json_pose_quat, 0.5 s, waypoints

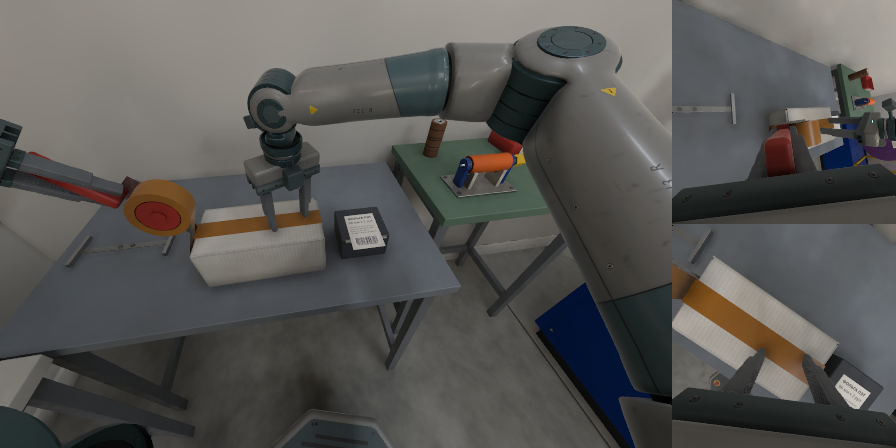R 525 163 128, 10 9 -99, 68 -73 0, 69. L 445 468 228, 45 -52 -73, 23 -72 66, 22. Base. Camera 134 13 504, 71 8 -70, 11 -99 0
{"right": {"position": [0.525, 0.163, 0.128], "rotation": [0.026, -0.929, -0.364, -0.062], "gripper": 0.069}, "left": {"position": [0.445, 0.468, 0.228], "rotation": [0.323, 0.909, 0.190, 0.182], "gripper": 0.022}, "base": [0.000, 0.000, 0.000]}

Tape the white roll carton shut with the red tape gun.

{"right": {"position": [0.526, 0.164, 0.124], "rotation": [0.028, -0.929, -0.364, -0.064]}, "left": {"position": [0.450, 0.452, 0.238], "rotation": [0.304, 0.916, 0.192, 0.180], "gripper": 0.000}, "base": [0.000, 0.000, 0.001]}
